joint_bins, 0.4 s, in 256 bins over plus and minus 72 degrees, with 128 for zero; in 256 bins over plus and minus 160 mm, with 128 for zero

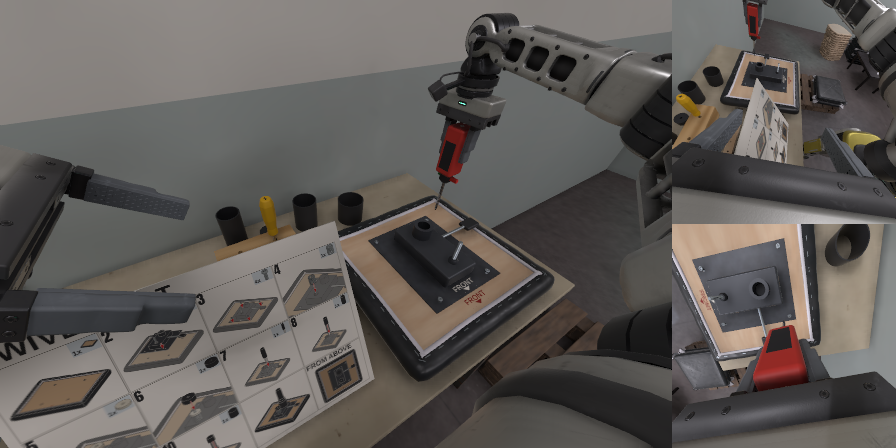R joints 106 69 -98 66 -87 98 -97, 458 -527 1001, 0 0 -100, 100 6 0, 42. L joints 133 49 -118 129 -26 33 -47, 308 6 1107, -6 -81 -58, -100 7 0, 110. Torso joints 384. Base. Head -29 41. Camera 114 -41 1265, 66 -36 -66, -48 -88 0

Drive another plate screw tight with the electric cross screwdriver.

132 161 134 171 125 137 142 74 128 128 128 128 128 128 128 255 128 128 128 128 128 128
